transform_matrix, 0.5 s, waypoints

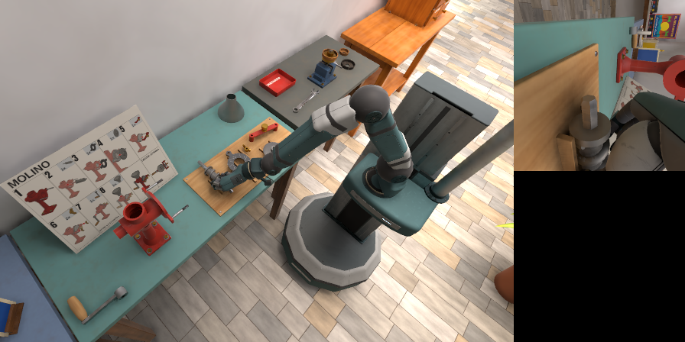R 480 -439 25, 1 -75 -66, 100 2 0, 21, tips 14 21 124, 14 72 125, 6 44 72. Base. Camera 835 3 944, -44 -34 -83, -70 71 9
matrix: -0.009 1.000 0.013 0.480 0.656 0.016 -0.755 -0.439 -0.755 0.001 -0.656 0.025; gripper: 0.021; thumb: 0.014 0.021 0.124; index: 0.014 0.072 0.125; middle: 0.006 0.044 0.072
base: 0.000 0.000 0.000

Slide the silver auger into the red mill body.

matrix: -0.011 1.000 0.011 0.479 0.658 0.016 -0.753 -0.439 -0.753 -0.001 -0.658 0.042; gripper: 0.006; thumb: 0.019 0.061 0.109; index: 0.022 0.030 0.106; middle: 0.006 0.044 0.066
